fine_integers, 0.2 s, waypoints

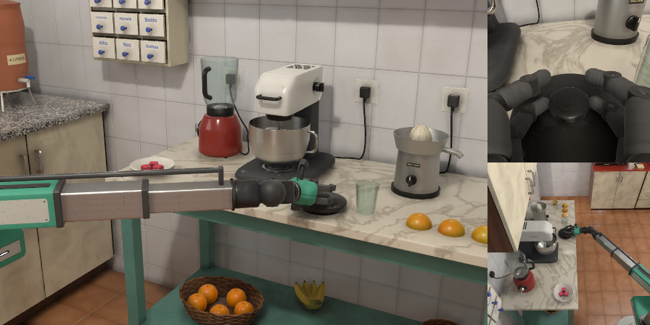R 790 739 53, 20 95 -26, 98 -20 0, 36, tips 19 -27 147, 18 26 147, -18 31 148, -18 -31 148. Camera 1345 -744 658, -46 83 -31, 88 48 0
78952,73909,5269,-15705,-12775,-12026,3633,1874,-2652,14658,1842,2582,14669,-1842,3108,14798,-1842,-3103,14779

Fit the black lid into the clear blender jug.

78959,73922,6425,-15717,-12766,-12019,3722,1869,-2676,14663,1842,2612,14678,-1842,1908,14498,-1842,-2014,14576
